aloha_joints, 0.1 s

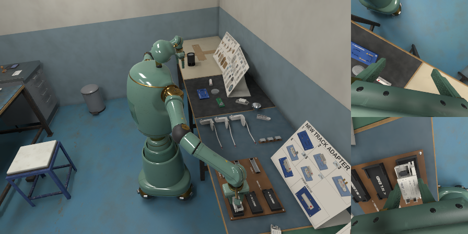R joints 90 112 -108 62 -89 75 30, 150 -783 59, 9 -3 -100, -95 29 -9, 39. L joints 55 74 -24 110 148 -149 89, 422 438 214, 0 -1 -100, 0 100 -1, 110. Torso joints 262. Base. Camera -261 -1237 1055, 26 74 -62, 91 -40 -10
[0.965, 1.298, -0.428, 1.917, 2.576, -2.604, 1.558, 1.00, 1.569, 1.953, -1.886, 1.078, -1.556, 1.303, 0.529, 0.36, 0.262, 0.000, 0.000, 0.000]

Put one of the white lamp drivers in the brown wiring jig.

[0.965, 1.298, -0.428, 1.918, 2.576, -2.604, 1.558, 1.00, 1.572, 1.947, -1.893, 1.074, -1.553, 1.299, 0.529, 0.18, 0.262, 0.000, 0.000, 0.000]
